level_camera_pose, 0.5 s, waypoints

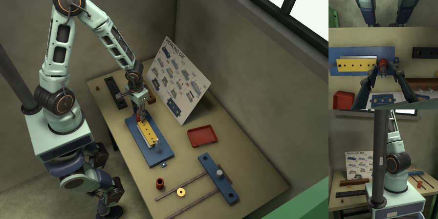R -106 995 721, 0 100 0, -68 0 73, 43. Base. Camera 1099, 1 80 60, 100 -2 0
R473749430500600500432500573043 B500500500

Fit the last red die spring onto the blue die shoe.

R475726425500600500432500573047
